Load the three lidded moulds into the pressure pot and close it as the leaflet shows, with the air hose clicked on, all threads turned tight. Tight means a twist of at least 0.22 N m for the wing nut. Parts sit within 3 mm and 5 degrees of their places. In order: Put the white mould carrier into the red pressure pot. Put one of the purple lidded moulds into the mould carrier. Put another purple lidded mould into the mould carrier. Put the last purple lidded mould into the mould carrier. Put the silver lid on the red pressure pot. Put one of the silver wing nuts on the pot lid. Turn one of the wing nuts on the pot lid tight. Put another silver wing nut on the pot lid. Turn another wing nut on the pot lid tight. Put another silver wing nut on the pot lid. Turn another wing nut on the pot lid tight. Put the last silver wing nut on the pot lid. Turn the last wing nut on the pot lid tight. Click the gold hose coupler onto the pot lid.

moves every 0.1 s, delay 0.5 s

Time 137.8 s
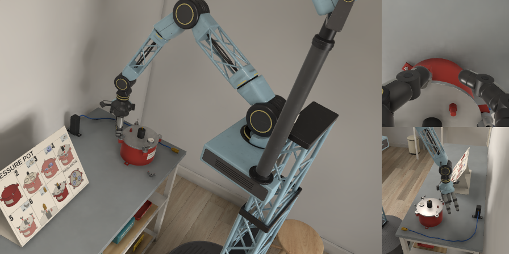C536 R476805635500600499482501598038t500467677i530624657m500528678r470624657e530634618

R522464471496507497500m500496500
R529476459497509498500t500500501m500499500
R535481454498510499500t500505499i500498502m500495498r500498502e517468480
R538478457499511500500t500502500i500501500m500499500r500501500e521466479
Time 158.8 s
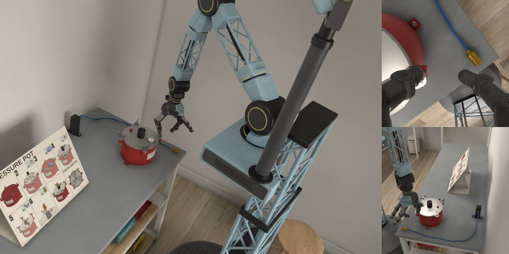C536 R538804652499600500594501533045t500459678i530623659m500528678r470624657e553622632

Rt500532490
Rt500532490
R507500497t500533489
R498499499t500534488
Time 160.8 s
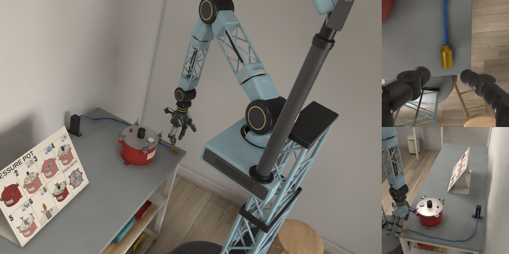C536 R555823654508600495551500586039t500468675i530623659m500530678r470624657e555639646

hold
R501501500
R502503499
R502505498
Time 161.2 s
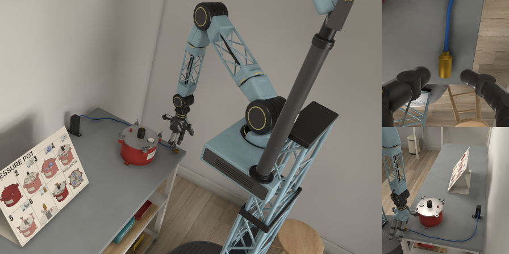C536 R555827654508600496546500589039t500468675i530623659m500530678r470624657e553643647

R502505499
R501505500
R501505500
R500505500
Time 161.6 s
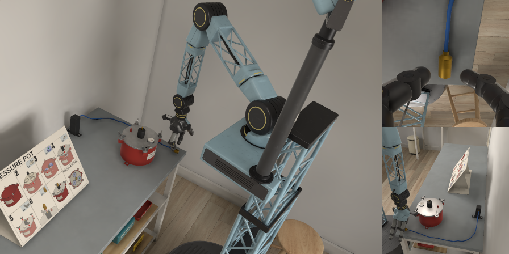C536 R555828653508600496545500589039t500468675i530623659m500530678r470624657e552644647

R500506500
R500506500
R500506499
R500505499
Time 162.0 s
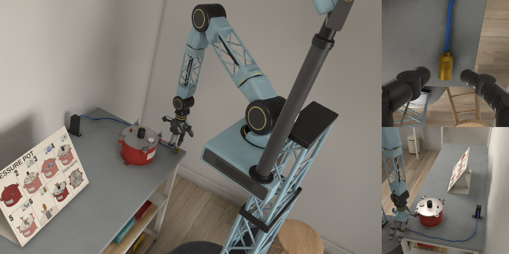C536 R556830653508600496545500589039t500468675i530623659m500530678r470624657e551646648

R501505500
R500505501
R500505500
R500505500
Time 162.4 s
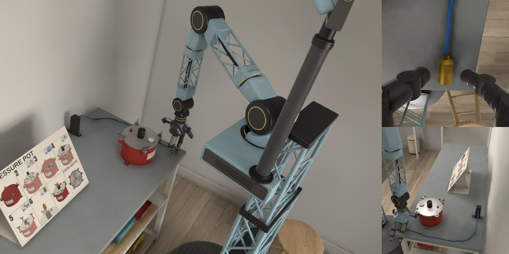C536 R556833653508600496545500589039t500468675i530623659m500530678r470624657e551649648

R500505500
R500500500
hold
hold
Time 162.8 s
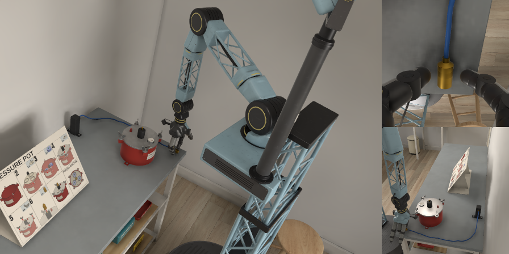C536 R556835653508600496545500589039t500468675i530623659m500530678r470624657e550651649

hold
hold
hold
Rt500502500i500502498m500497500
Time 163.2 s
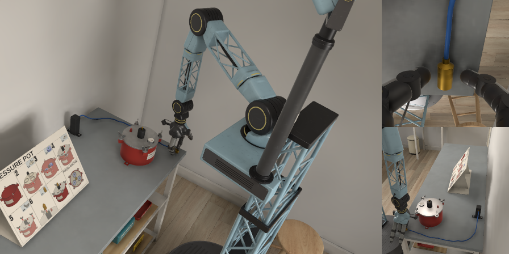C536 R556835653508600496545500589039t500468675i530623659m500531678r470624657e550651649

Rt500504500m500495500
hold
Rt500504500m500495500
Rt500504500m500495500
Rt500504500m500495500
Rt500504500m500495500
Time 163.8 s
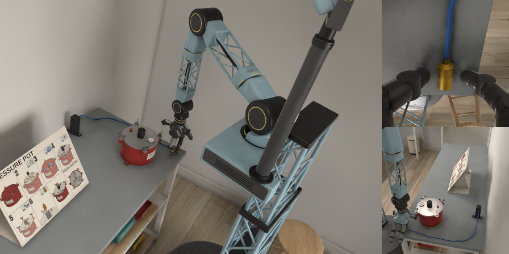C536 R556835653508600496545500589036t500469675i530623659m500529678r470624657e550651649

Rt500504500m500495500
Rt500504500m500495500
Rt500504501m500495500
Rt500501501m500499500
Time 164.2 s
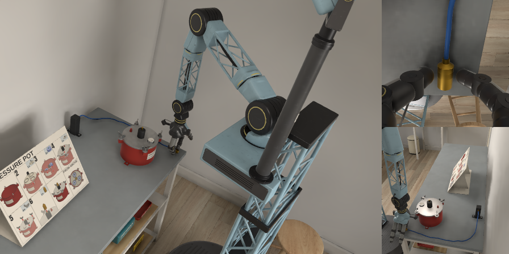C536 R556835653508600496545500589026t500474675i530622659m500523678r470624657e550651649

Rt500502499i500502498m500494498r500499501
Rt500506497i500498502m500487495r500494505
Rt500510495i500494505m500482492r500493506
Ri500491507r500492506
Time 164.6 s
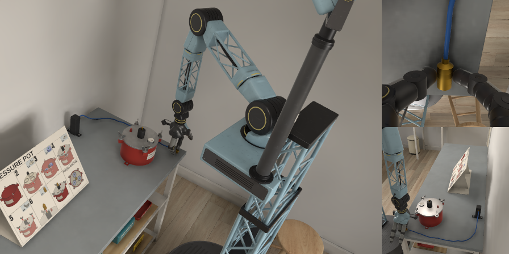C536 R556835653508600496545500589019t500477676i530622659m500519678r470624657e550651649

Rt500511496i500491507r500492506
Ri500494504m500484494r500492506
Ri500497502r500492505
Rr500492505
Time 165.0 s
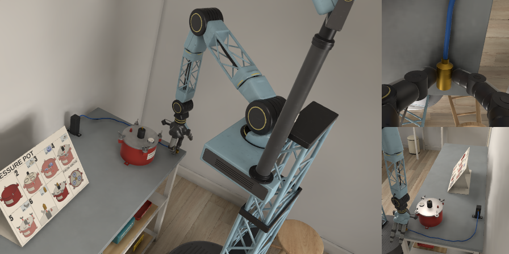C536 R556835653508600496545500589016t500478675i530619662m500517678r470620660e550651649

R500496500501499501500t500517494i500498501m500475489r500492505
R501485499503499504500t500527488i500499501m500462479r500493504
R503472498506500507500t500530485i500498501m500457474r500492504
R506458498509500512500i500497501r500492504
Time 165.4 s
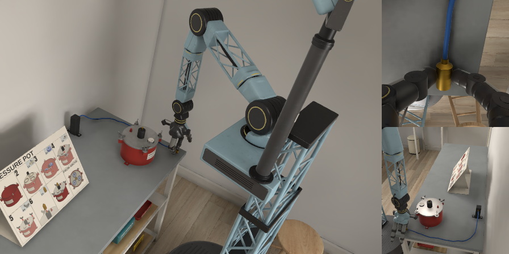C536 R556836653508600496545500589016t500478675i530609669m500517677r470611667e550651649

R509449498512500515500i500499501r500494503
R514445502513500518500t500529486i500496502r500496502e551454500
R511447505513499520500i500496502m500456474e561461505
R497452511513499522500i500501499r500498501e559472507
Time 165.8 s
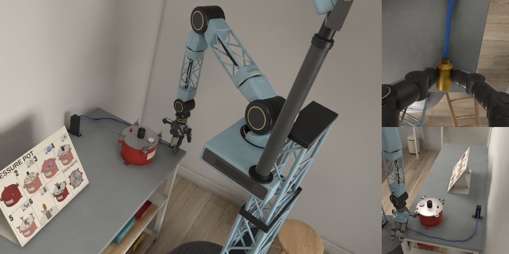C536 R556829653502600500545499589014t500479675i530608670m500517677r470602673e553644648

R482459514513499523500
R468468507513499523500
R461476499513498524500
R459482492513498524500
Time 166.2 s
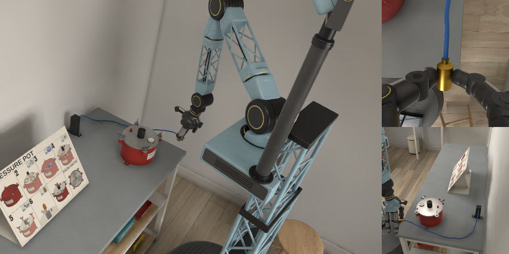C536 R560806654477596518545494589014t500479675i530601675m500517677r470596675e572625648

R459485488512498524500
R460488484512499524500
R461491481512499524500e489563528
R463494479511499523500e478567522
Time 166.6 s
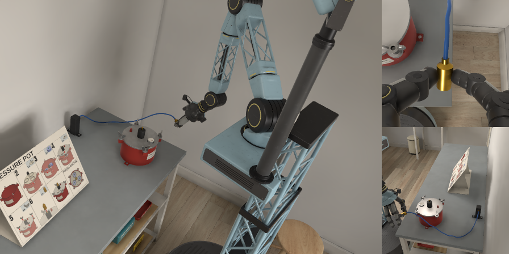C536 R547791657447578533545493589014t500479675i530603673m500517677r470595676e585623652

R463496478510499523500e477569519
R464499475509499521500
R465503473508499519500
R470508477506499516500e485567506
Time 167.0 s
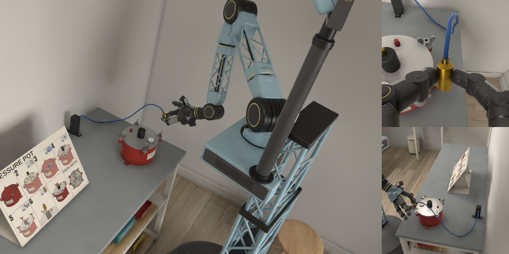C536 R530785650424550542546494589014t500479675i530603673m500517677r470595676e583642662

R478513483504500512500e500559508
R489512490502500507500e509542507
R497507496e507519504
hold
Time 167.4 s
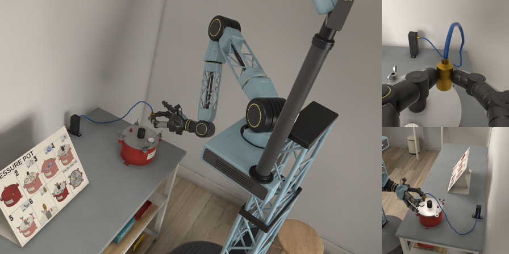C536 R515783639413520545546497589014t500479675i530603673m500517677r470595676e573670667

hold
hold
hold
hold
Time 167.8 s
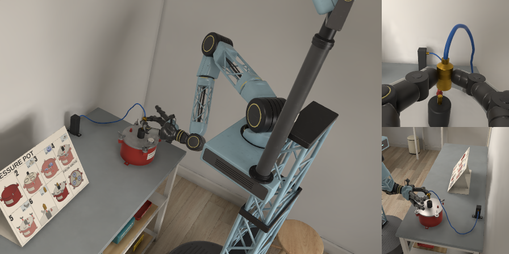C536 R509787634412509546546499589014t500479675i530603673m500517677r470594676e574686670

hold
hold
R499500500
R499502499
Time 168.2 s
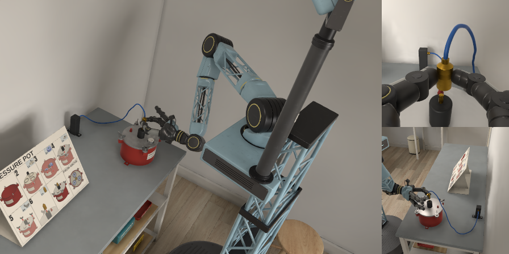C536 R509787634411509546546499589014t500479675i530603673m500517677r470594676e574687670

R499505499e505508502
R499506499e507511504
R499505499e506509502
R498505499e507509502
R499506499e511510504
R501505500e509508503
R501506500
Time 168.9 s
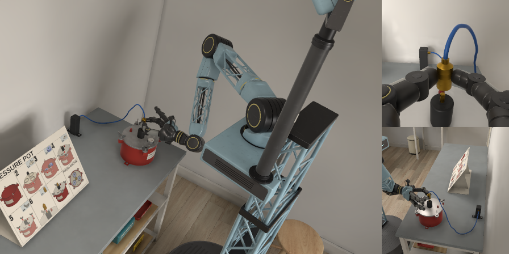C536 R508788634412509546546499589014t500479675i530603673m500517677r470594676e575689671

R499505500
R500504500
R501505500
R499506500
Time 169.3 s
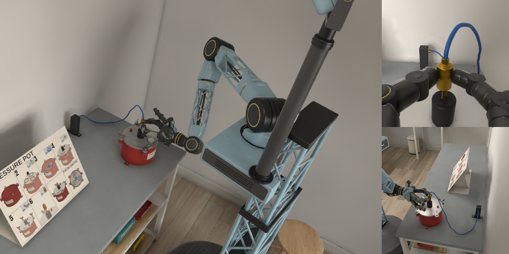C536 R508791634412509546546499589014t500479675i530603673m500517677r470594676e579693672

R499505500
R499506500500500500500
R499506500
R499507500
